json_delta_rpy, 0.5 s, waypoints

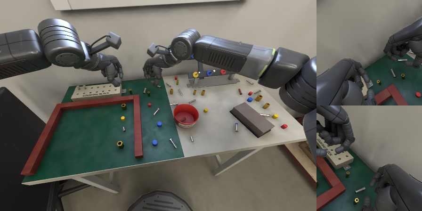R 572 103 68, -17 24 -95, 76 65 3, 11, tips 18 28 107, 18 66 108, 7 43 74, -10 40 66, -22 39 60. L 515 203 110, 4 -22 -97, -99 -15 -1, 7, tips 17 -31 106, 18 -62 108, 7 -44 74, -10 -40 66, -22 -39 59. Base. Camera 161 12 407, 64 9 -76, 12 -99 -2

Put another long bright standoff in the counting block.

{"right": {"position": {"x": 21.8, "y": 32.2, "z": -50.2}, "rotation": {"roll": -14.2, "pitch": -10.1, "yaw": 28.2}, "grip": 0.11, "thumb": {"thumb_x": 0.0, "thumb_y": -0.2, "thumb_z": 0.0}, "index": {"index_x": 0.0, "index_y": 0.4, "index_z": 0.0}, "middle": {"middle_x": 0.0, "middle_y": 0.0, "middle_z": 0.1}, "ring": {"ring_x": 0.0, "ring_y": 0.0, "ring_z": 0.3}, "little": {"little_x": 0.2, "little_y": -0.1, "little_z": 0.2}}, "left": {"position": {"x": -3.7, "y": 4.1, "z": 4.3}, "rotation": {"roll": -0.6, "pitch": 0.0, "yaw": 6.0}, "grip": 0.08, "thumb": {"thumb_x": 0.0, "thumb_y": -0.2, "thumb_z": 0.5}, "index": {"index_x": 0.0, "index_y": 0.0, "index_z": -0.1}, "middle": {"middle_x": 0.0, "middle_y": 0.1, "middle_z": -0.7}, "ring": {"ring_x": 0.0, "ring_y": 0.3, "ring_z": -0.7}, "little": {"little_x": 0.0, "little_y": -0.1, "little_z": 0.1}}, "base": {"forward": 0.0, "left": 0.1, "turn_left": 0.0}}
